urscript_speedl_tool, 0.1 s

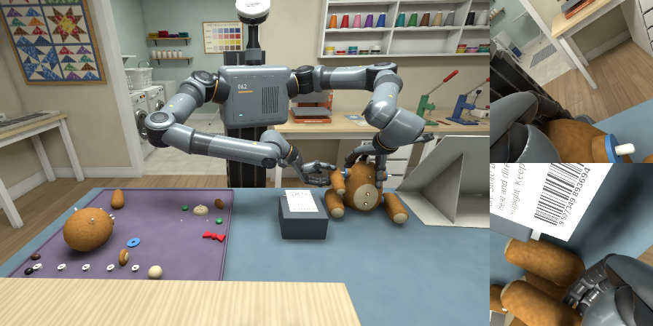R 274 358 685, 98 -3 -19, 9 95 29, 32, tips 17 21 123, 26 70 125, 6 69 124, -14 43 56. L 384 358 672, 4 100 2, 21 1 -98, 95, tips 12 10 122, 28 -100 125, 6 -104 125, -17 -98 121. Base. Camera 469, -1 42 91, 100 2 0

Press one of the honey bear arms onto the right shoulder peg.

speedl(in_tool([-0.005, -0.006, 0.000, 0.00, 0.00, 0.00]), a=5) # right
rq_move(210) # right
set_thumb([0.000, 0.000, 0.000]) # right
set_index([0.000, 0.000, 0.000]) # right
set_middle([0.000, 0.000, 0.000]) # right
set_ring([0.000, 0.000, 0.000]) # right
speedl(in_tool([0.000, 0.000, 0.000, 0.00, 0.00, 0.00]), a=5) # left
rq_move(43) # left
set_thumb([0.000, 0.000, 0.000]) # left
set_index([0.000, 0.000, 0.000]) # left
set_middle([0.000, 0.000, 0.000]) # left
set_ring([0.000, 0.000, 0.000]) # left
set_base([0.000, 0.000, 0.00])
